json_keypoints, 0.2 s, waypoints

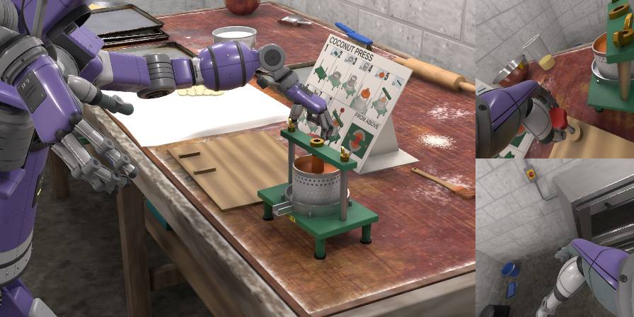R 303 -458 1324, 72 32 -61, 12 -93 -34, 96, tips 15 -12 123, 21 106 124, 4 106 125, -13 107 122. L 582 493 935, 0 0 -100, -97 26 0, 43, tips 15 -17 124, 23 -74 125, 6 -75 125, -10 -42 56. Base. Camera 470 -1335 1678, -3 92 -40, 100 3 -3
{"right": {"points": [215.9, -496.3, 1397.8, 295.5, -404.1, 1343.7, 309.8, -512.3, 1304.6], "thumb": [14.9, -12.0, 123.1], "index": [21.1, 105.6, 124.2], "middle": [3.9, 106.3, 125.3], "ring": [-12.5, 106.7, 121.6]}, "left": {"points": [581.7, 493.2, 1055.0, 551.3, 500.9, 935.0, 611.9, 484.7, 934.9], "thumb": [15.4, -16.9, 124.4], "index": [23.4, -73.8, 125.3], "middle": [5.6, -75.4, 125.2], "ring": [-9.9, -41.9, 56.4]}, "base": [0.0, 0.0, 0.000]}

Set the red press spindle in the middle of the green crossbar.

{"right": {"points": [215.5, -496.3, 1397.9, 295.1, -404.1, 1343.8, 309.4, -512.4, 1304.7]}, "left": {"points": [581.6, 493.3, 1081.4, 558.7, 499.0, 961.4, 604.6, 486.8, 961.5], "thumb": [18.1, -49.7, 114.9], "index": [21.6, -57.7, 121.3], "middle": [5.6, -59.4, 120.1], "ring": [-9.9, -41.8, 56.4]}, "base": [0.1, -0.1, 0.000]}
